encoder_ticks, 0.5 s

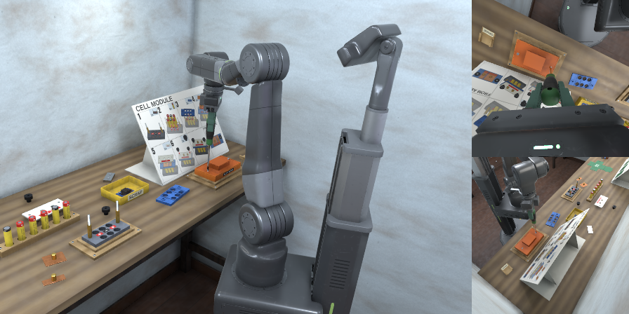R joints 48 18 77 0 84 -51, 309 -373 1036, 1 0 -100, -6 100 0, 31. Torso joints 342. Base. Camera 15 1059 1587, 12 -90 -41, -98 -17 8
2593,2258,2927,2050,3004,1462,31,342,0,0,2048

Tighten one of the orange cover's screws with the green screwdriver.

2589,2257,2930,2049,3004,2173,22,342,0,0,2048
